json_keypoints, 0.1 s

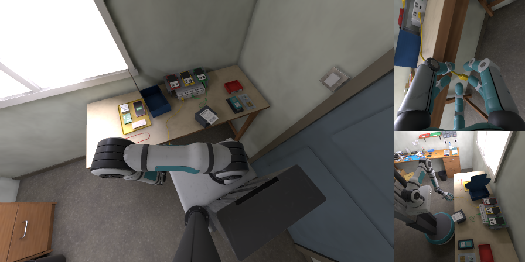R 375 191 801, 74 -46 -48, -14 60 -79, 40, tips 0 -28 146, 27 -9 147, 17 23 147, -17 22 146, -27 -9 146. Base. Camera -2 161 1692, 42 -21 -89, -44 -90 0
{"arm": {"points": [286.0, 246.7, 858.4, 379.4, 173.1, 824.5, 371.3, 208.8, 777.3], "thumb": [0.0, -27.8, 146.5], "index": [26.7, -8.6, 146.8], "middle": [16.5, 22.5, 146.6], "ring": [-16.5, 22.5, 146.3], "little": [-26.7, -8.7, 146.4]}, "base": [0.0, 0.0, 0.000]}

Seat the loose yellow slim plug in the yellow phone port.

{"arm": {"points": [287.3, 242.2, 859.1, 380.7, 170.1, 822.1, 372.0, 207.3, 776.1], "index": [26.2, -8.7, 146.4], "middle": [16.2, 22.3, 146.5], "ring": [-16.4, 22.1, 146.2], "little": [-26.4, -8.4, 146.3]}, "base": [0.0, 0.1, 0.000]}
